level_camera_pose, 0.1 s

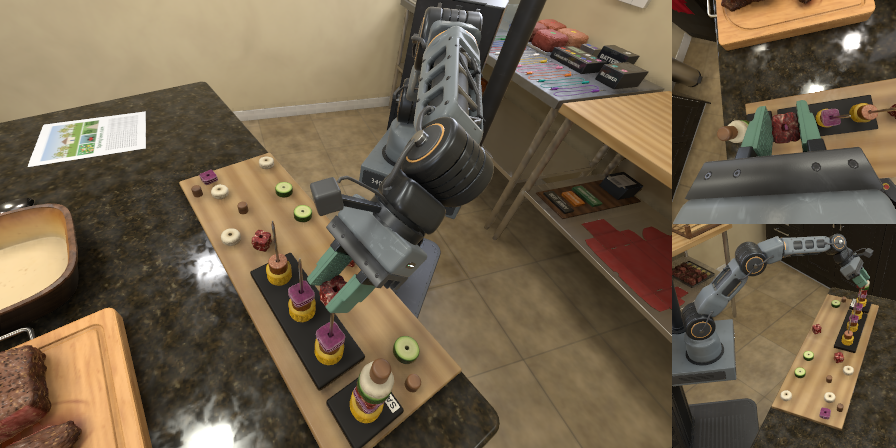R 13 332 201, -59 70 -39, -55 0 83, 32. Base. Camera 552, 4 74 68, 100 -5 0
R503583300441570461445500583032 B500500500

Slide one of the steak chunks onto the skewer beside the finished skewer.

R503584300441570461445500583029
